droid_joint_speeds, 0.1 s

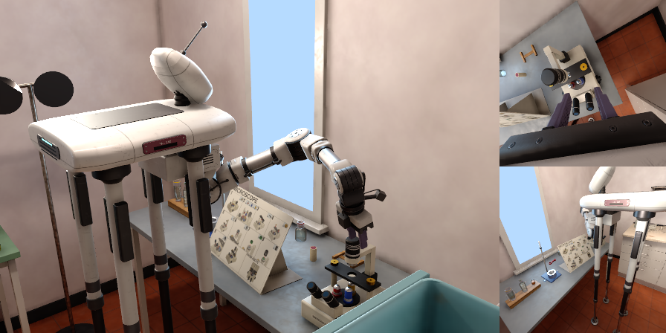R joints 35 115 94 85 79 101 -104, 415 -532 334, 32 8 -94, -21 -97 -15, 43. Torso joints 673. Base. Camera -629 -1374 1026, 58 75 -33, 78 -62 -3

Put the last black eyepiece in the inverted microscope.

done
